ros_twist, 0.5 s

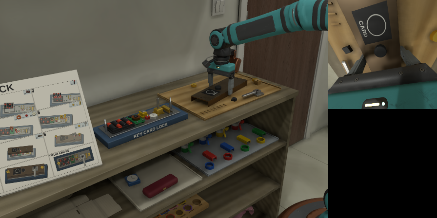R 649 -174 27, 0 0 -100, 99 -12 0, 90. Base. Camera 32 1051 592, 54 -72 -43, -81 -59 -4

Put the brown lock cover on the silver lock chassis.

twist: {linear: {x: 0.003, y: 0.009, z: 0.043}, angular: {x: 0.00, y: 0.00, z: 0.00}}
gripper: {position: 0.078}
cmd_vel: {linear: {x: 0.000, y: 0.000}, angular: {z: 0.000}}
